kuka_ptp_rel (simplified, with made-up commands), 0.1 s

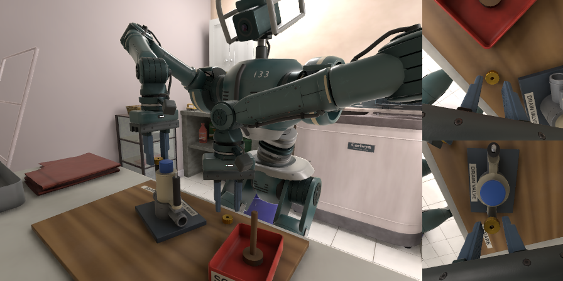R joints 125 16 -122 103 -60 65 158, 414 -44 952, 1 1 -100, 100 4 1, 32. L joints 101 40 -111 126 -91 73 -48, 342 127 858, -1 -1 -100, 73 -68 0, 32. Torso joints 337. Base. Camera 714 437 1125, -70 -68 -23, -70 72 0

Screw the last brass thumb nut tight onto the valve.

R: PTP_REL {A1 -0.78, A2 0.41, A3 0.87, A4 0.03, A5 -0.84, A6 0.66, A7 -4.93}
